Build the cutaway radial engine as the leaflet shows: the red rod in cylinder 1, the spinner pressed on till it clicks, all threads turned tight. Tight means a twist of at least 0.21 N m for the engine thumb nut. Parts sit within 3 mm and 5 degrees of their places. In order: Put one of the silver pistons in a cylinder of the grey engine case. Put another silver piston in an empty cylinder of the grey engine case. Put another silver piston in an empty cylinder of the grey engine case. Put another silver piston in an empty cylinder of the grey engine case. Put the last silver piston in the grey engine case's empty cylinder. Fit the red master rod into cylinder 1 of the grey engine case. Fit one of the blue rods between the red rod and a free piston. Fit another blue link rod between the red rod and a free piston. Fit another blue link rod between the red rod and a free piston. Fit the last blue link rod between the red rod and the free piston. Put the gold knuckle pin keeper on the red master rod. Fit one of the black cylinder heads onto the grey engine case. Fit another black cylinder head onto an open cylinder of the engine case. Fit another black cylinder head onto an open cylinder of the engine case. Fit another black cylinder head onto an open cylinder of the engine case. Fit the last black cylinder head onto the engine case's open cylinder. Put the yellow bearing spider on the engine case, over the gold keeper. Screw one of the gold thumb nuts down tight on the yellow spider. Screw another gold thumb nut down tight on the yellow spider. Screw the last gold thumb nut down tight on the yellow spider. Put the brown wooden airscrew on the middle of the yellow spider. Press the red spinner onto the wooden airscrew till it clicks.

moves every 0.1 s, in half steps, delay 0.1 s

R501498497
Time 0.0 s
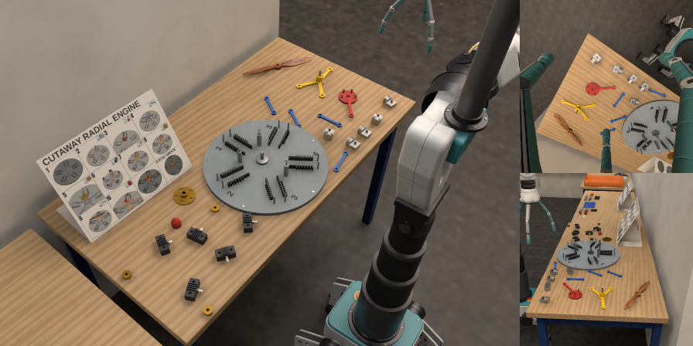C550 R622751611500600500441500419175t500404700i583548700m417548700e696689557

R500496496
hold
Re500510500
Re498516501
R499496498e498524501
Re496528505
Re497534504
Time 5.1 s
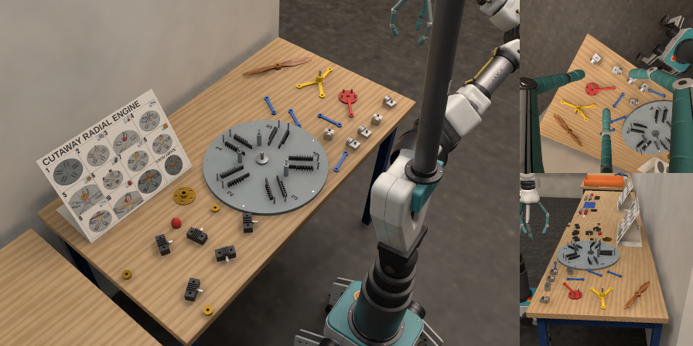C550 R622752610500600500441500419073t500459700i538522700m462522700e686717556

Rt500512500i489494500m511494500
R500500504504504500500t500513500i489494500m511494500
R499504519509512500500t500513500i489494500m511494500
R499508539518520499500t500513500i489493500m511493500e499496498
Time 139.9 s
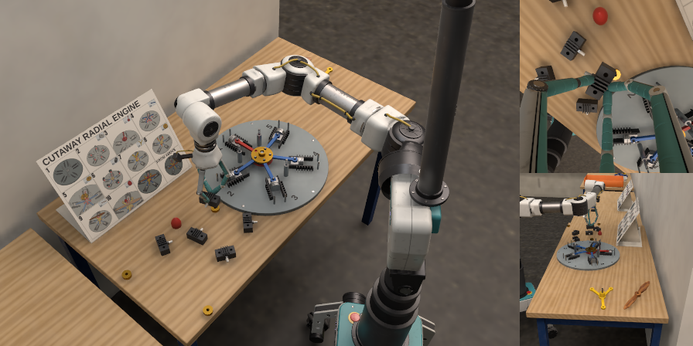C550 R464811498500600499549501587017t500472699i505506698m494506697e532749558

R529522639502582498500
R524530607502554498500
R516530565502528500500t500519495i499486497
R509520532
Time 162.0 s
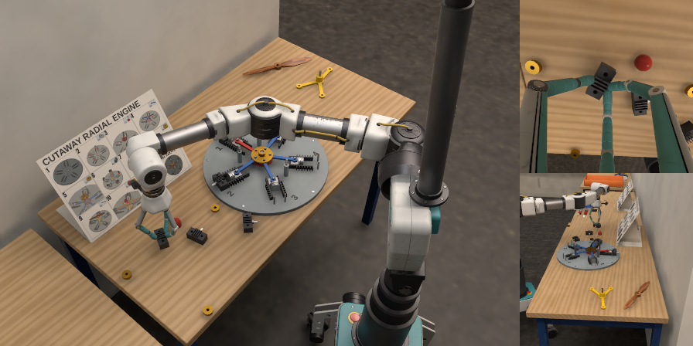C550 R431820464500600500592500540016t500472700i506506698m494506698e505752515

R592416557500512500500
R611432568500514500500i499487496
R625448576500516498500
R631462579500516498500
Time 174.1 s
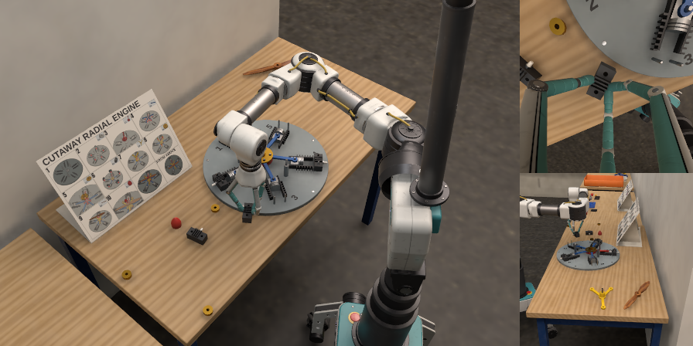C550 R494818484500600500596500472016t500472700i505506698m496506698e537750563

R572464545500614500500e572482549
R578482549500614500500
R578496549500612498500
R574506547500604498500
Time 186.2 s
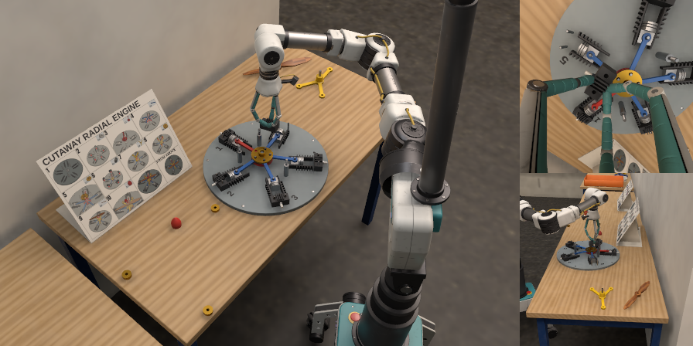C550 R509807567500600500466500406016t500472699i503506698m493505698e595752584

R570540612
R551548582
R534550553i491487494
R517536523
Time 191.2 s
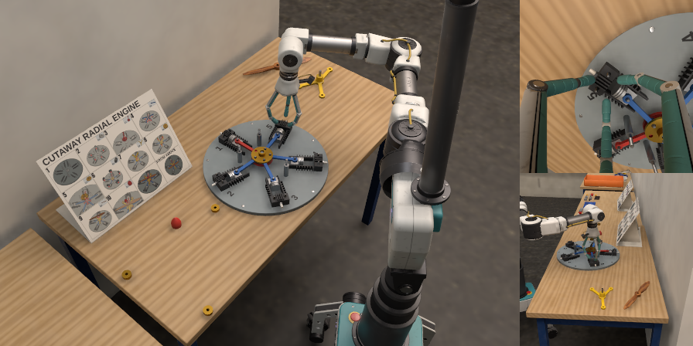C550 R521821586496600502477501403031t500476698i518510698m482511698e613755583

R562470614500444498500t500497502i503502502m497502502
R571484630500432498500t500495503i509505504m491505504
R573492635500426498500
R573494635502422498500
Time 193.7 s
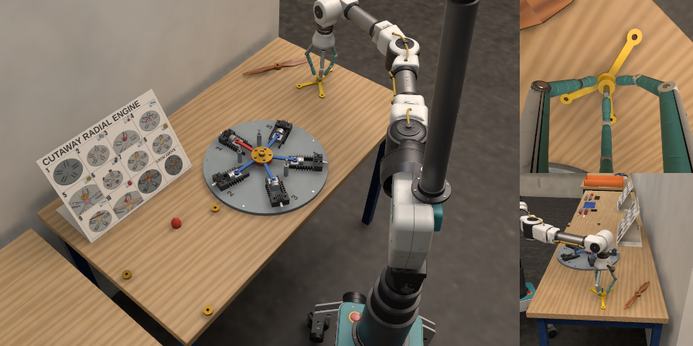C550 R558832657500600500584500445035t500476700i521512700m479512699e611755583

hold
hold
Rt500503500i497499500m502498500
Rt500505500i495497500m504497500
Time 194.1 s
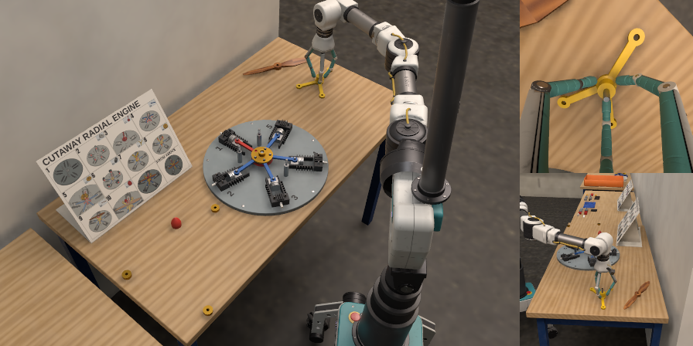C550 R558834657500600500584500445035t500476700i521512700m479512699e611755583

Rt500505500
Rt500505500i495497500m504498500
Rt500501500i499500500m504498500
Rt500502499i498499499m501499499
Rt500508497i490494496m509495497
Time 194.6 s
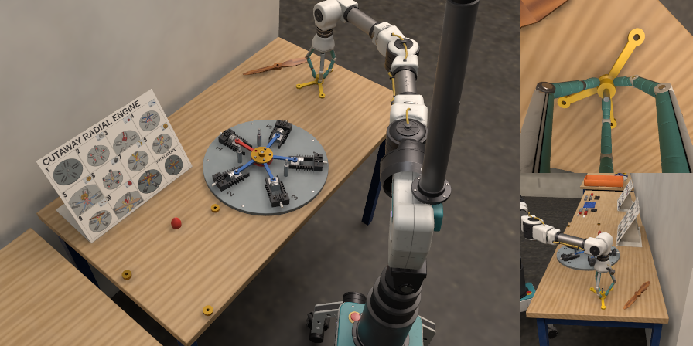C550 R558834657500600500584500445023t500482699i516509699m484509699e611755583

Rt500513496i484490494m515492495
Rm515492494
hold
Rm515491495
Rm514491495
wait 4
R500494494
hold
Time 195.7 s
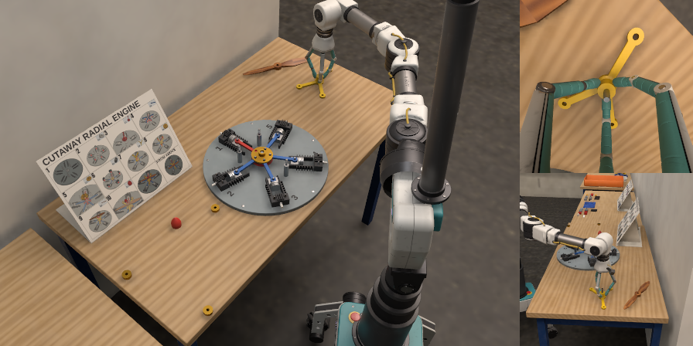C550 R558834657500600500584500445022t500483699i516509699m484509699e611755583

Ri484492495
hold
hold
R502482496
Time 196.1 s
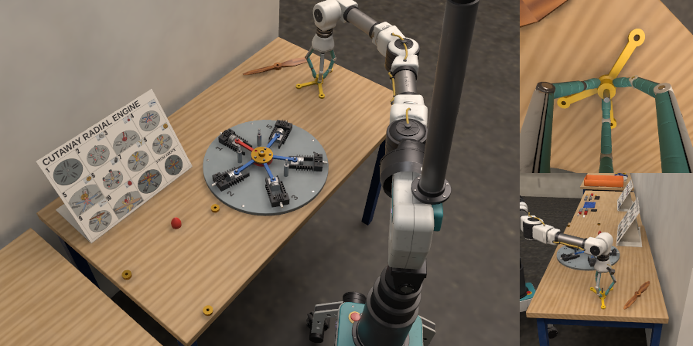C550 R558834657500600500584500445022t500483699i515509700m484509699e611755583

R502468494
R500440488500502500500
R495416480500508500500
R485400461500518500500
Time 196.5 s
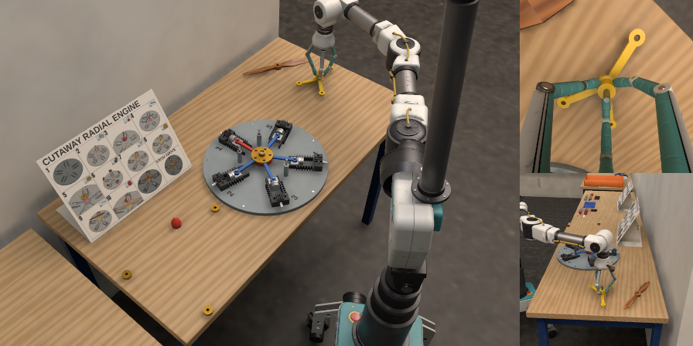C550 R557827656500600500583500445022t500483699i515509700m484509699e612754583

R476394441500530500500t500513496i483490493m517491493
R465404417500542500500t500514495i481489492m520490492
R454416396500552500500t500516494i479487491m522488491e518504499
R446434378498560500500t500516495
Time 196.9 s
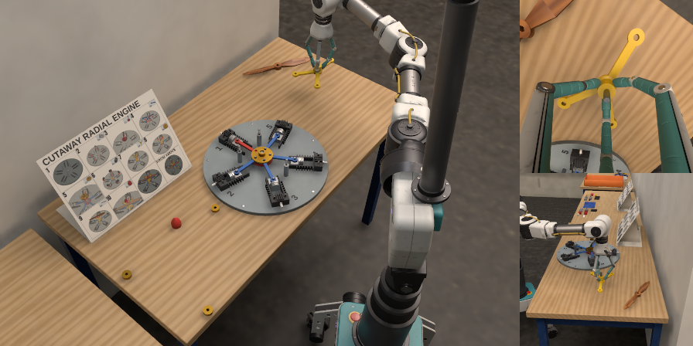C550 R552812645500600501571501429022t500484699i515509699m484509699e617753582

R439448366498564500500t500515495
R435464358498566500500
R435474354498566500500
R435484354498566500500
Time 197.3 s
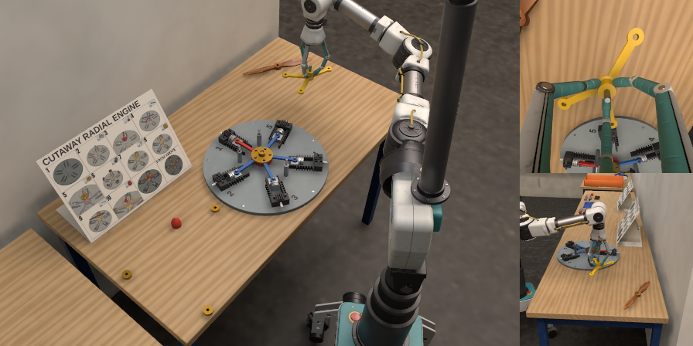C550 R542806624500600501542501409022t500484699i515509699m484509699e619754582

R433490352498568500500
R433494352498568500500
R433496352498568500500
R433496352498568502500
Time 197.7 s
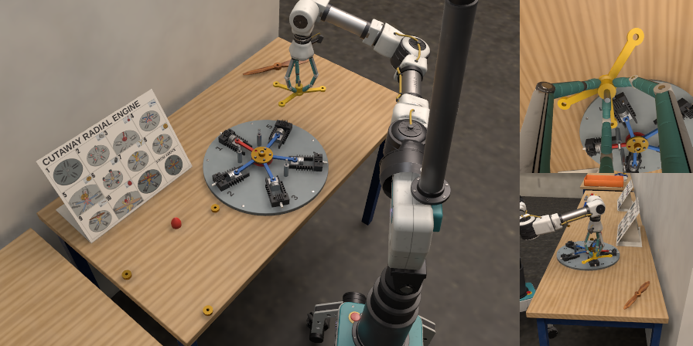C550 R531805600500600501506501400022t500484699i515509699m484509699e616753582

R433496354498568502500
R433498352498568502500
R433498352498566500500
R435500354498566500500i478488491e418498507
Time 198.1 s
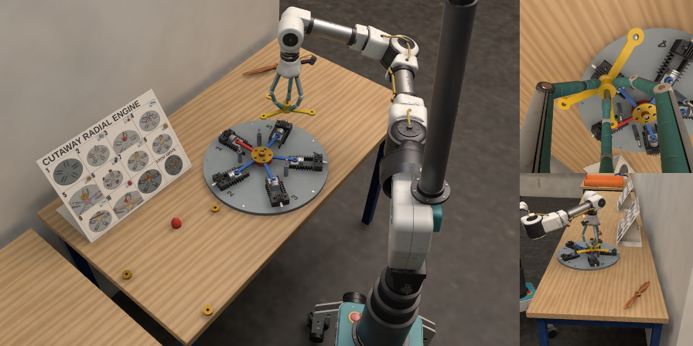C550 R519805577500600501470501405022t500484699i515509699m484509699e606754584

R435500354498564500500e408494503
R437504358498556500500e408490499
R439508364498546500500
R450514390498530500500
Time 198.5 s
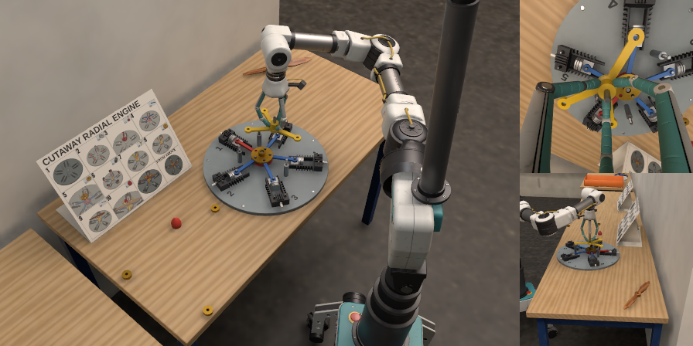C550 R509806555501600501441501419022t500484699i515509699m484509699e590752584

R465518417
R482514453
R493508476500502502500
hold
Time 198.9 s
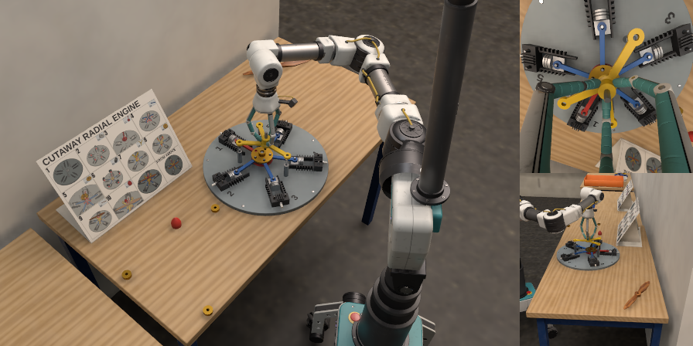C550 R504809545501600500436501424022t500484699i515509699m484509699e582752583

hold
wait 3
Rt500514496m521487491
R502498500
hold
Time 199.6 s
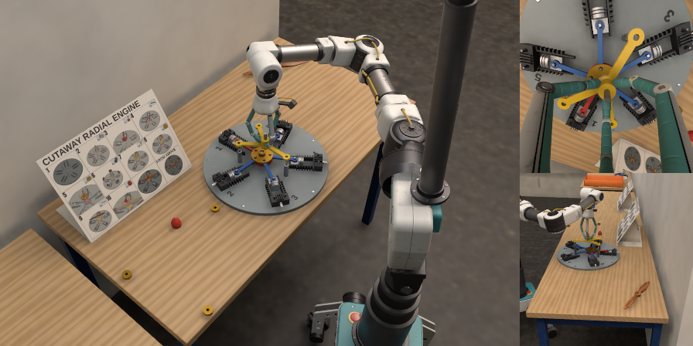C550 R504809544500600500436500424022t500483699i515509699m484509699e582753583

hold
hold
hold
R504502498
R504508498500498500500
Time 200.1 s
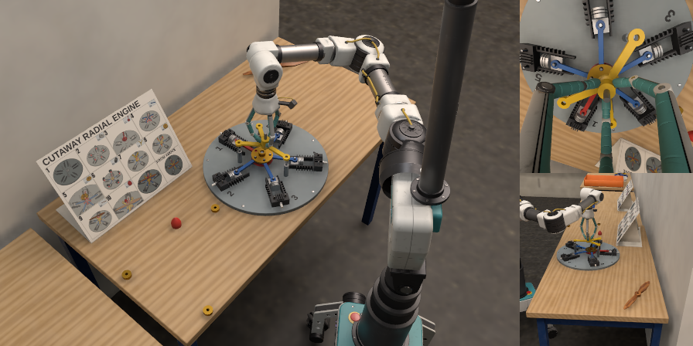C550 R504809545500600500436500424022t500483699i515509699m484509699e582753583

R504516498
R502520498
R502516498
hold
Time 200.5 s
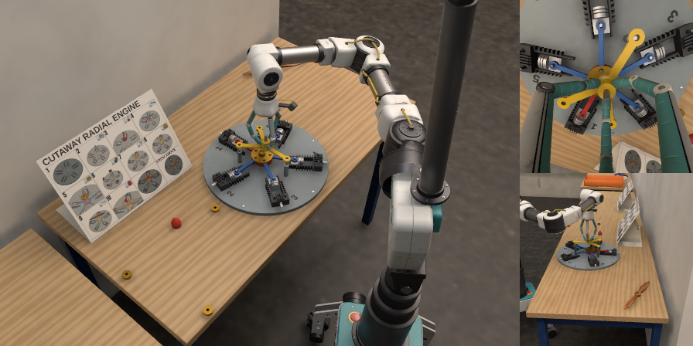C550 R504813545500600500436500423022t500483699i515509699m484509699e583753583

hold
hold
hold
R500512498
R500526498
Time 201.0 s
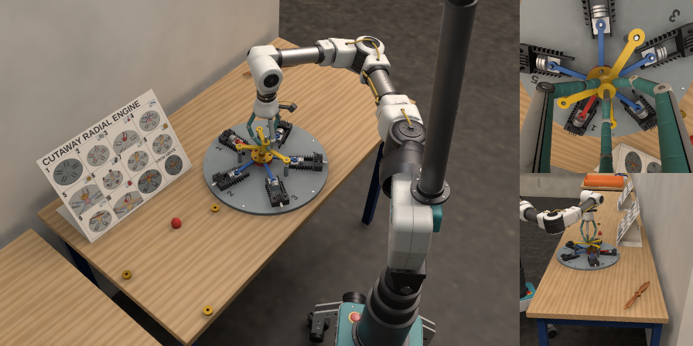C550 R504813545500600500436500423022t500483699i515509699m484509699e583754583

R500530498
R502520498t500511497i483491494m517491494
R502508498t500504499i494497498m506497498
Rt500499500i501500500m499500500
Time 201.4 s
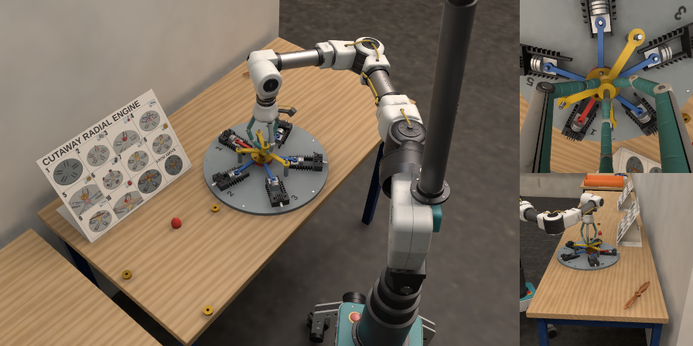C550 R504818545500600500436500423023t500483699i515509699m484509699e584755583

Rt500499500i501501500m499501500
Rt500498500i501501500m499501500
Rt500498500i502501500m498501500
Rt500496500i503502500m497502500
Ri504502500m498501500
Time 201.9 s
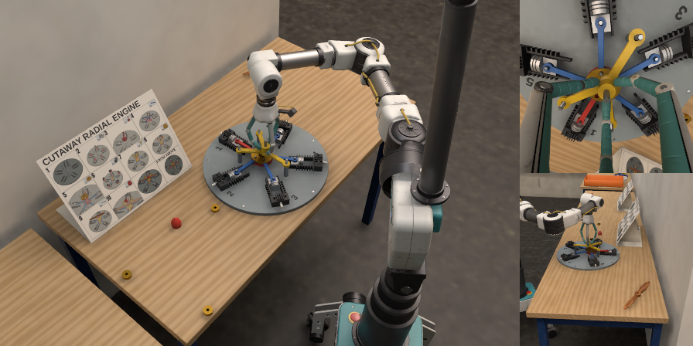C550 R504818545500600500436500423030t500479699i518511700m480511699e584755583

hold
Rt500499500
Rt500499500
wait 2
R502480496
R502460496
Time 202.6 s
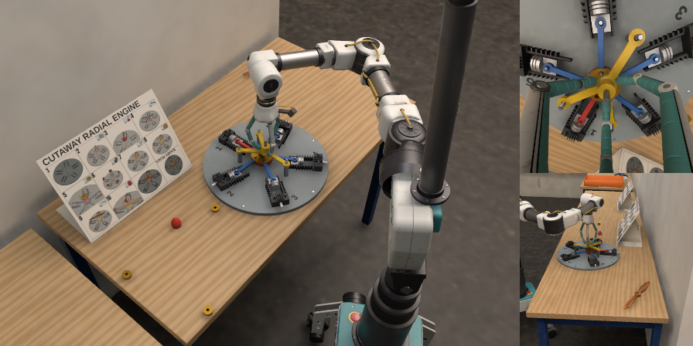C550 R504818545500600500436500423035t500476699i521513700m480512699e584755583

R500424494500498500500
R497398486500496500500
R488396454500486500500
R479414417500474500500
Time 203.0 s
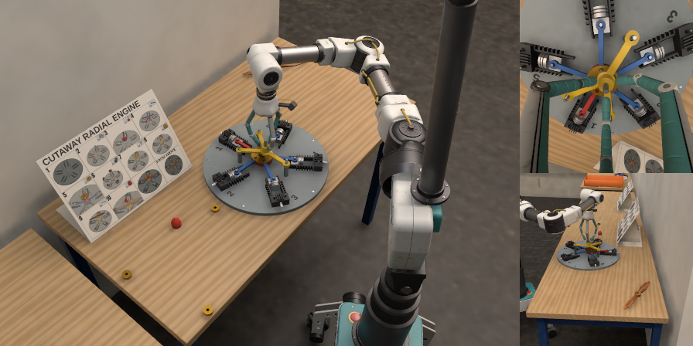C550 R504807544500600500437500422035t500476699i521513700m479512699e580752582

R468446377500454500500e405476475
R459472353502436500500
R456488341502420500500
R454494338500410500500
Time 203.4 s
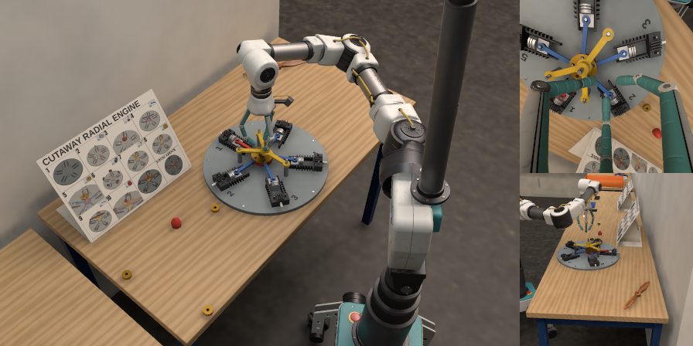C550 R499798529500600500454500411035t500476699i521513700m479512699e568749579

R454498336500406500500
R454498336500404500500
R456498335500404500500
R456498335498404500500e385486408
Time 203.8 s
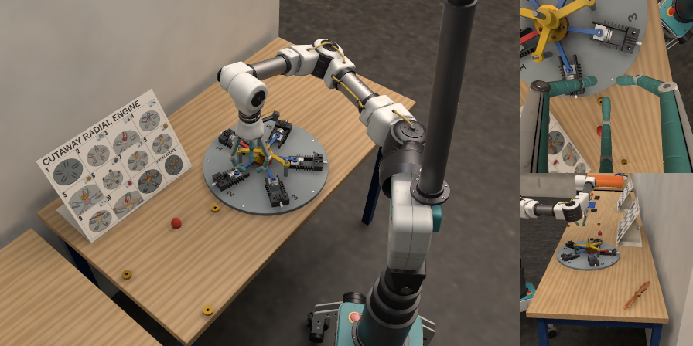C550 R490798500500600501510501400035t500476699i521513700m479512699e540747565

R456498335498404500500e394468400
R456498335498404500500e400462390
R456496335500404502500e404474381
R454498338500404502500e409488375
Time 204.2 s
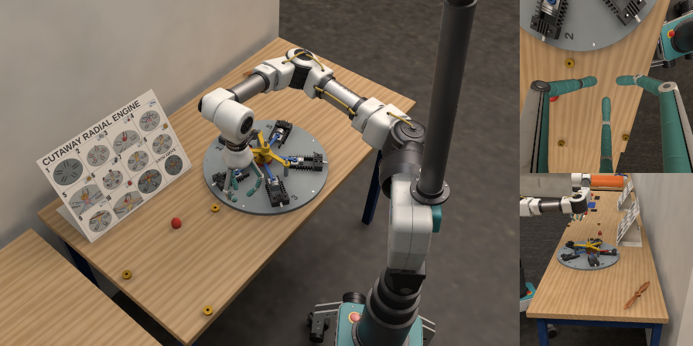C550 R483798474501600500559500419035t500476699i521513700m479512699e523742547

R454500338500404502500
R454504338498404502500
R456512337498404500500
R456522339498404500500
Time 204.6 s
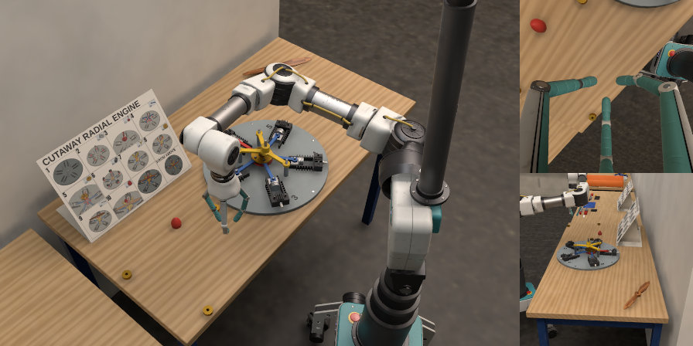C550 R475798448500600500592500460035t500476699i521513700m479512699e509741524

R458538345500406502500
R461554353500406502500
R465572369500412502500
R470588389498420502500
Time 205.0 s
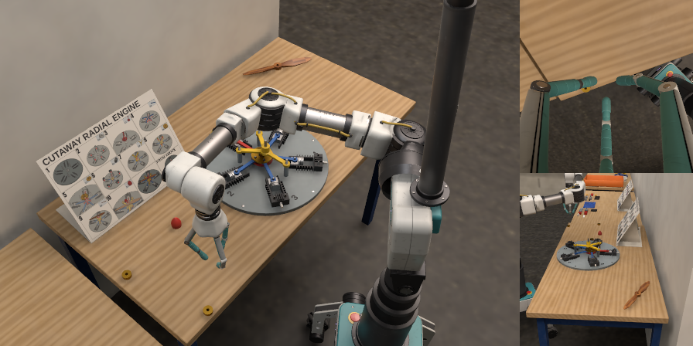C550 R468805424501600501599499512035t500476699i521513700m479512699e503745501

R477604415498434502500
R484614437498450502500
R491608460498468502500
R495590476498482502500
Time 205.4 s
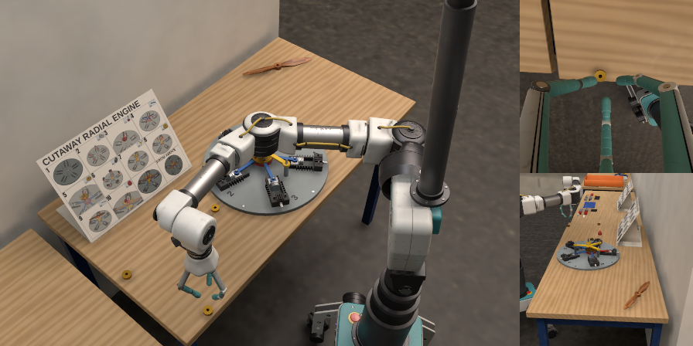C550 R464821410501600500589499546035t500476699i521512700m479512699e501754490

R500556490
R502528496500496502500
hold
hold
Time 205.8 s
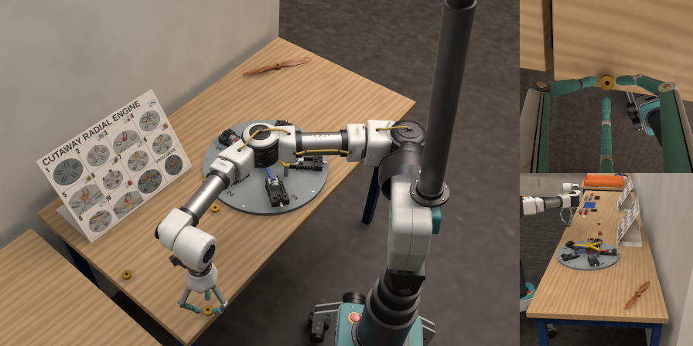C550 R464831409500600500586500551035t500476699i521513700m479512699e501758489

hold
R502516500
R502532500
R502536500
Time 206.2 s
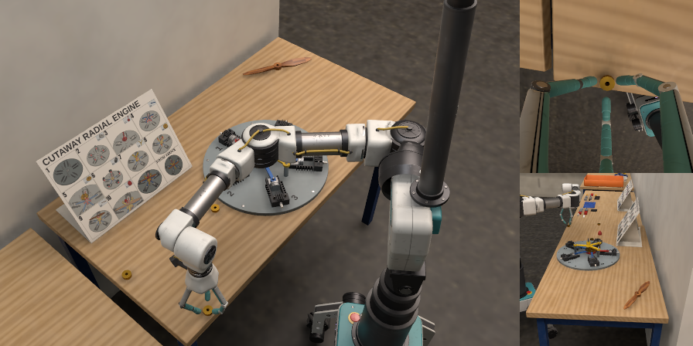C550 R464832409500600500586500551035t500476699i521513700m479512699e501759490

R502528500
hold
hold
hold
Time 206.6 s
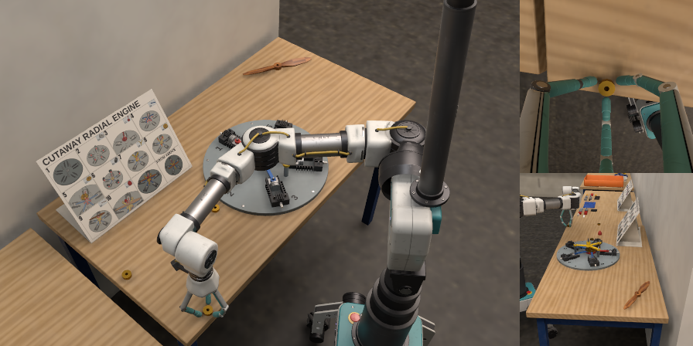C550 R464837409500600500586500551035t500476699i521513700m479512699e501761490

Rt500502500i497498500m502499500
Rt500504500i495497500m504498500
Rt500504500m504498500
Rt500504500i495497500m504498500
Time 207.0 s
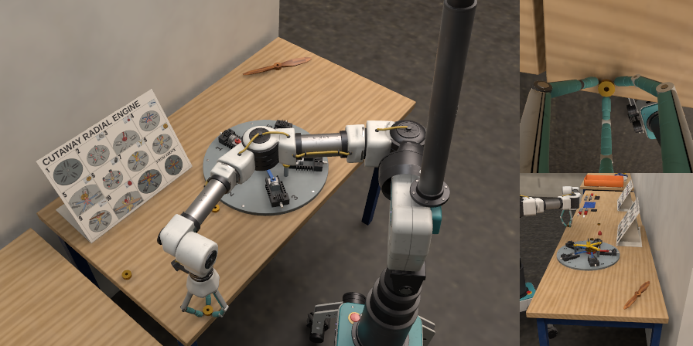C550 R464837409500600500586500551027t500480699i517510700m483510699e501761490

Rt500504500m504498500
Rt500503499i495497498m505497498
Rt500507497i488493495m511494495
Rt500513495i482489492m518490493
hold
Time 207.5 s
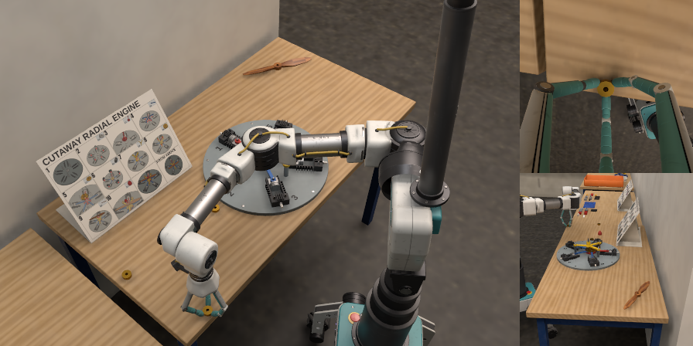C550 R464837409500600500586500551021t500483698i515508699m485509699e501761490

hold
R502486498i482491493m518490493
R502470498
R504442504500496500500i482492493
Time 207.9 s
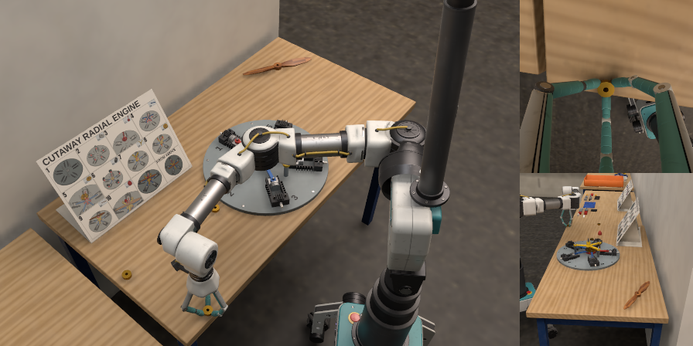C550 R464835409500600500586500551021t500483698i514508699m485509699e501760490

R508418512500490500500
R515400527500476500500
R524396545500462500500
R535402571500444500500t500512496i482491493m519489492
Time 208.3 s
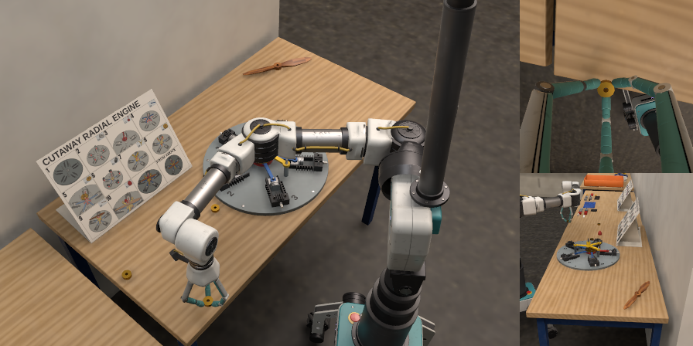C550 R465822412500600500580500559021t500483698i514508699m484509699e501753494

R545412592500430500500t500513496i481490493m520489492
R556428614502418498500
R563442626502410498500
R567460636502406498500
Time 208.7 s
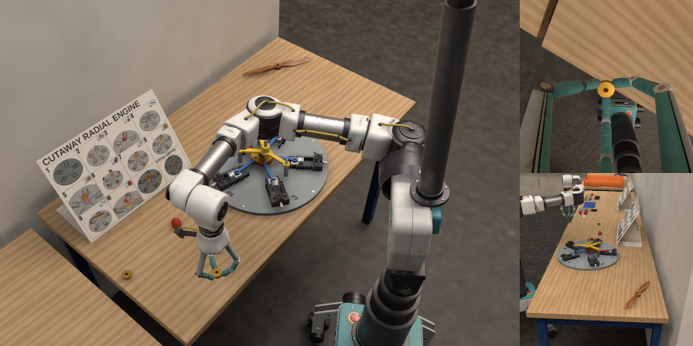C550 R473809429500600500549500587021t500483698i514508699m484508699e504747512

R567472640502404500500
R569482642502404500500
R569488642502404500500
R569494642502404498500
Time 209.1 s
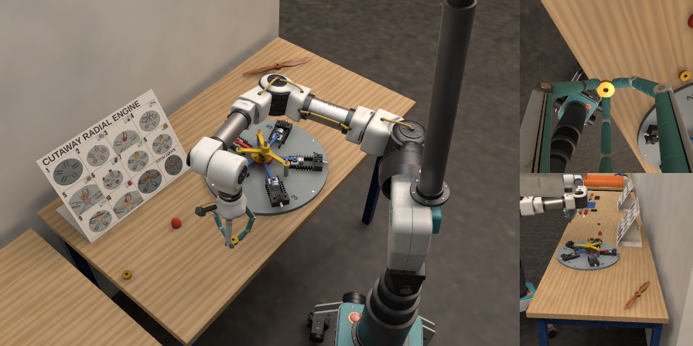C550 R484806452499600499499501600021t500483698i514508699m484508699e514748535

R569496642502402498500
R571498642502402498500
R571498642502402498500
R571498642502404498500e622514616
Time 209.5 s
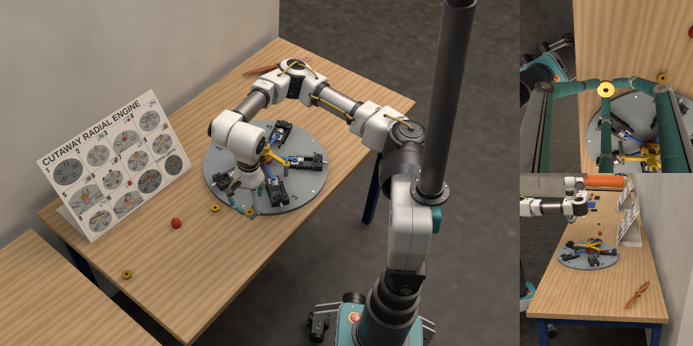C550 R495806475499600499448500585021t500483698i514508699m484508699e529751555

R569498642502404498500e634512609
R569500642502404500500e644512599
R569500642502404500500e653514591
R569504642502404500500e663512580
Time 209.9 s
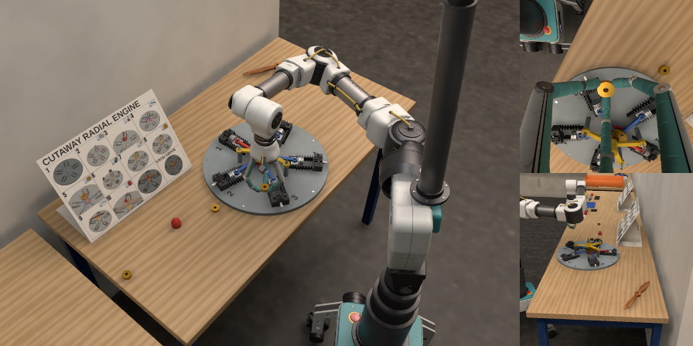C550 R505806498499600499412500547021t500483698i514508699m484508699e551753572

R569506642502408498500
R569512638502422498500
R565516628502438500500
R552526602502460500500i481491493m521489492
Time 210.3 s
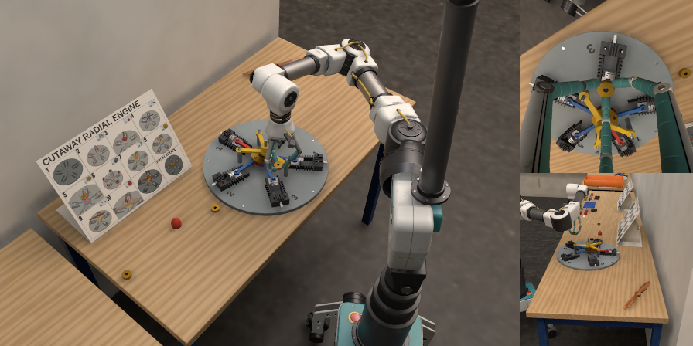C550 R516808521500600499400500504021t500483698i514508699m484508699e578754582

R537530573502478500500
R519524539
R509514516
hold
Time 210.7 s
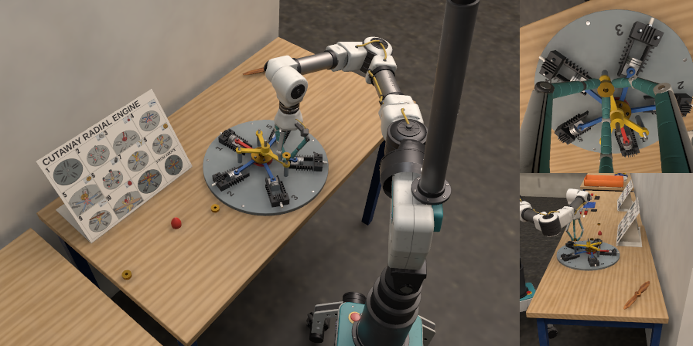C550 R521812531500600500400500494021t500483698i514508699m484509699e590755584

R502498498502500500500
hold
hold
R502500496500500502500
R502506496498500504500
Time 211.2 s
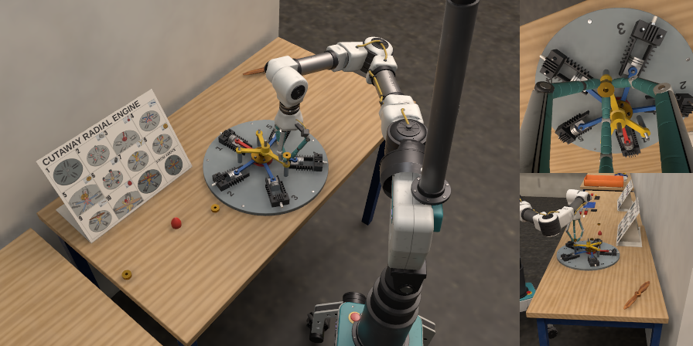C550 R521812531500600500400500494021t500483698i514508699m484509699e590755584

R502512498
R502516498
R502512498
hold
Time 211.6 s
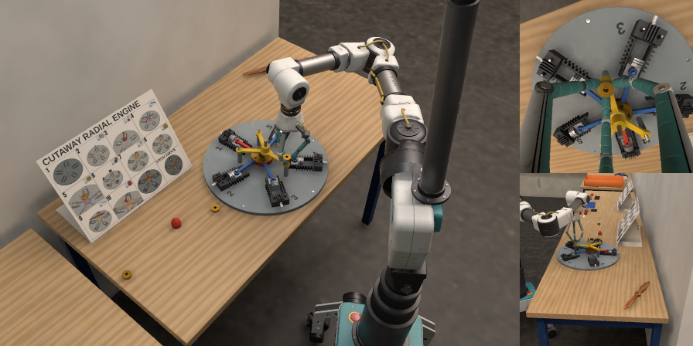C550 R521815531498600499400498494021t500483698i514508699m484509699e591755584

hold
hold
R502500498500500498500
R502502500502500496500
R502508500i480492493m522489491
